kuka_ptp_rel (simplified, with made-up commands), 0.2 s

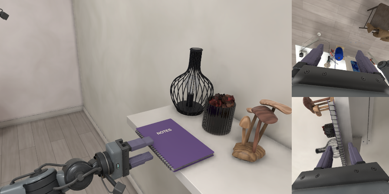R joints -21 14 49 111 -19 -8 -62, 419 -648 1146, 91 -42 0, 0 0 -100, 45. L joints 141 21 -98 122 -70 45 -2, 318 36 1345, 1 -2 -100, -32 -95 2, 94. Torso joints 557. Base. Camera -28 -944 1561, 75 52 -42, 58 -82 2

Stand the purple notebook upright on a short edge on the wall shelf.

R: PTP_REL {A1 1.71, A2 1.02, A3 -1.01, A4 -1.91, A5 0.64, A6 -0.07, A7 -0.55}
L: PTP_REL {A1 0.06, A2 0.09, A3 -0.05, A4 0.04, A5 -0.07, A6 0.04, A7 -0.11}
